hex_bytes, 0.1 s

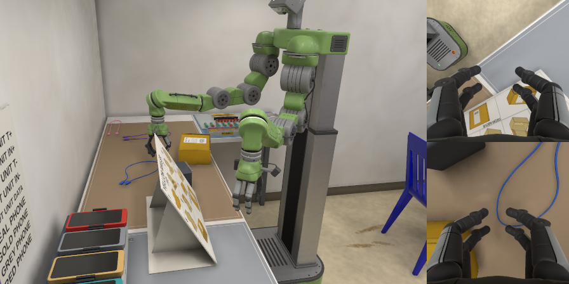R -238 591 1399, -1 100 0, -100 -1 -2, 30, tips 19 -24 147, 18 22 147, -18 22 147, -18 -23 147. L 120 529 877, 0 100 0, -43 0 -90, 59, tips 18 38 146, 18 -38 146, -18 -38 146, -18 38 147. Base. Camera 1464, 1 35 93, 100 -3 0

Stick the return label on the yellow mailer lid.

8027FF714800800800B01800800800800800800800800800800800800800800800800800800870800800800800800800800800800800800800800800800
